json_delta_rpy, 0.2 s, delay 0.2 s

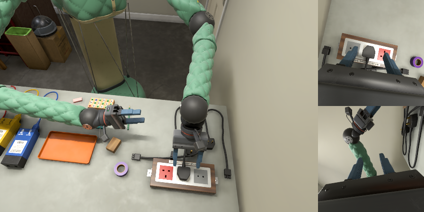R 786 -157 172, 60 78 21, 13 17 -98, 46. L 1022 -106 132, 40 -31 -86, -63 -77 -2, 70. Camera 1160 -330 802, -48 34 -81, 55 83 2

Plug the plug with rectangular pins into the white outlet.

{"right": {"position": {"x": 0.0, "y": 0.1, "z": 0.0}}, "left": {"position": {"x": 0.6, "y": 0.2, "z": 1.8}}}
